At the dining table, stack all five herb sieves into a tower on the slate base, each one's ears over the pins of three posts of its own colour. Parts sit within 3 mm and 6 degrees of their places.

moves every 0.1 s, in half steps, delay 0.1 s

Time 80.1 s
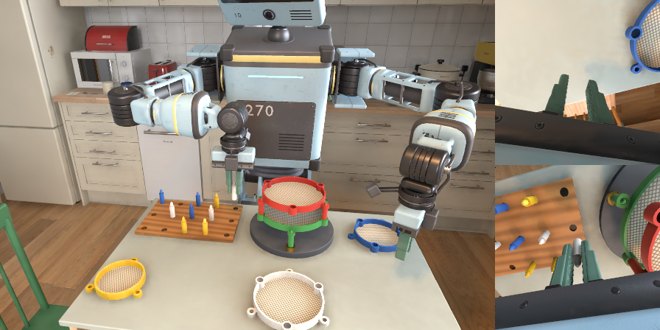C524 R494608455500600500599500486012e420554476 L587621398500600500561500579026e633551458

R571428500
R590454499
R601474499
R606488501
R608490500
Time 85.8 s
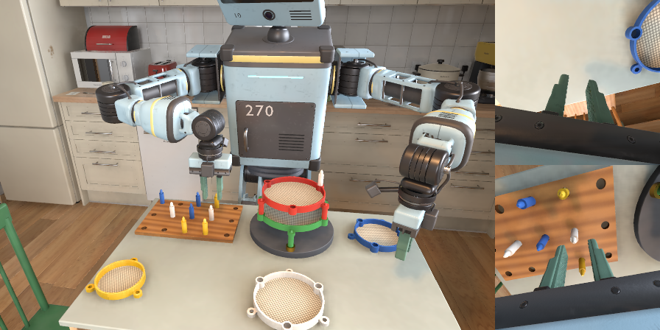C524 R475621457500600500599500486030e405559489 L587621398500600500561500579026e633551458

R497508499
hold
hold
R501514502
R501530502
R501540502503498501500
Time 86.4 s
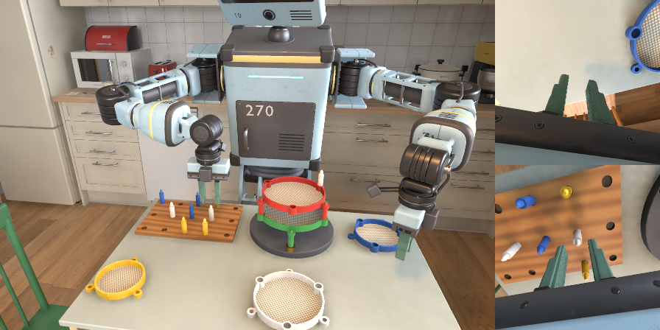C524 R475625458500600500599500486030e405561490 L587621398500600500561500579026e633551458

R500544500
R500538500500500500500
R500528500
R500514500
hold
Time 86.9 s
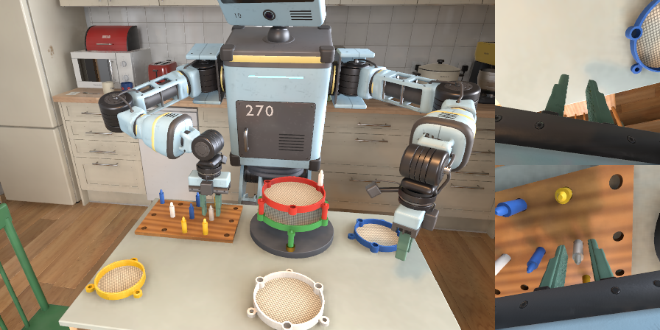C524 R475634457500600500599500487030e406565490 L587621398500600500562500579026e633551458

hold
hold
R500500500500500500470
hold
hold
hold
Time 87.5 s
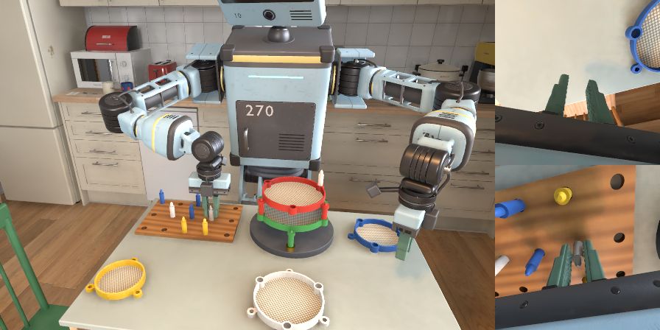C524 R475634458500600500599500487013e406565490 L587621398500600500561500579026e633551458

hold
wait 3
R500478500
R502454499
R507428495
R512410493
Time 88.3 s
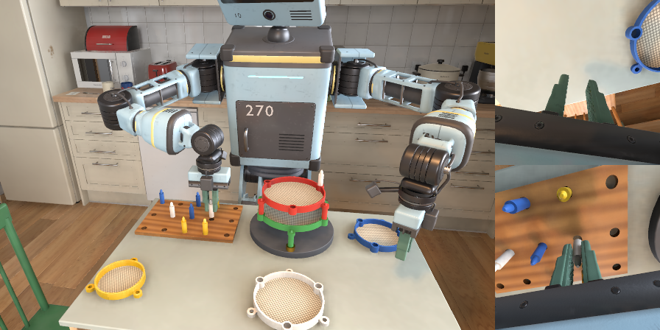C524 R475625457500600500599500487012e406561489 L587621398500600500562500579026e633551458

R526404483
R540412477
R558430466
R572446458
R583464454
